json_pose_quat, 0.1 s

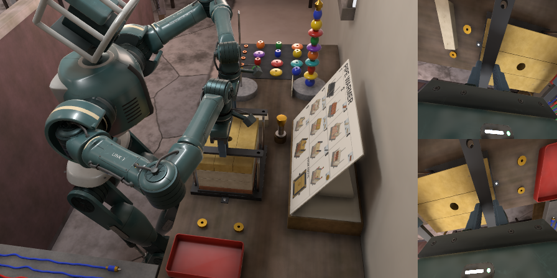R 399 -85 181, 0 0 -100, 0 -100 0, 26. L 397 106 181, 1 0 -100, 0 -100 0, 26. Base. Camera 572 -861 955, -20 71 -68, 98 19 -9
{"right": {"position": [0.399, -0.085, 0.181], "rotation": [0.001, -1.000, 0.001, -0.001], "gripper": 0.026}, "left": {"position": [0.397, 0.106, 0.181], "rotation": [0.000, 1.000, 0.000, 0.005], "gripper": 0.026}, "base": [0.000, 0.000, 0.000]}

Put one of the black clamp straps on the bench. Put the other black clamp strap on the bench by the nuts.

{"right": {"position": [0.398, -0.087, 0.186], "rotation": [0.001, -1.000, 0.000, -0.002], "gripper": 0.010}, "left": {"position": [0.397, 0.109, 0.186], "gripper": 0.010}}
